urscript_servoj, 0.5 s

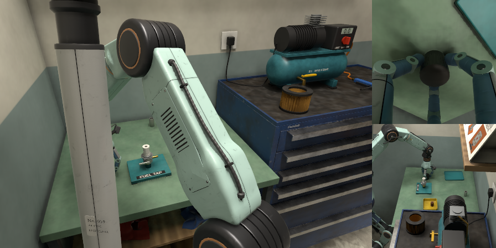R joints -51 31 92 -12 51 -162, 321 417 27, 0 -1 -100, -77 -64 1, 37, tips 0 -25 147, 23 13 147, -24 14 147. Torso joints 155. Base. Camera -293 58 557, 87 10 -48, 11 -99 -1
servoj([-0.8940, 0.5444, 1.5980, -0.2036, 0.8932, -2.8227])
rq_move(189)
set_thumb([0.000, -0.025, 0.147])
set_index([0.023, 0.013, 0.147])
set_middle([-0.024, 0.014, 0.147])
set_torso([0.155])
set_base([0.000, 0.000, 0.0000])

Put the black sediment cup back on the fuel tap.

servoj([-0.8989, 0.5187, 1.5884, -0.1986, 0.9285, -2.8266])
rq_move(222)
set_thumb([0.000, 0.003, 0.132])
set_index([-0.012, -0.007, 0.124])
set_middle([0.011, -0.006, 0.124])
